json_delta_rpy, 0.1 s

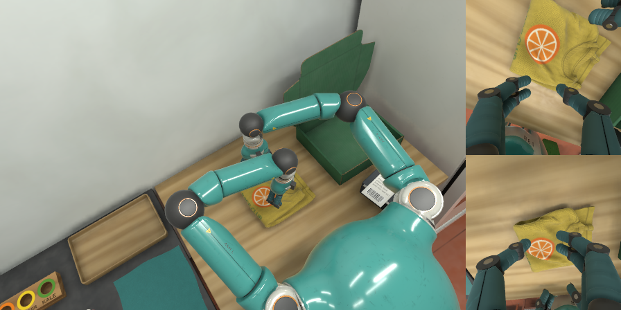R 512 11 125, 0 2 -100, -18 -98 -2, 40, tips 0 -29 145, 12 28 147, -12 28 147. L 379 7 124, 10 1 -99, 36 -93 2, 40, tips 0 29 145, 12 -27 147, -12 -28 147. Base. Camera -66 297 1189, 52 -19 -83, -54 -83 -15

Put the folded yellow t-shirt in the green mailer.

{"right": {"position": {"x": 1.1, "y": 13.6, "z": -8.8}, "rotation": {"roll": -0.2, "pitch": 0.3, "yaw": -1.6}, "grip": 0.32}, "left": {"position": {"x": 0.1, "y": 13.5, "z": -8.7}, "rotation": {"roll": -0.2, "pitch": 0.8, "yaw": 1.9}}}
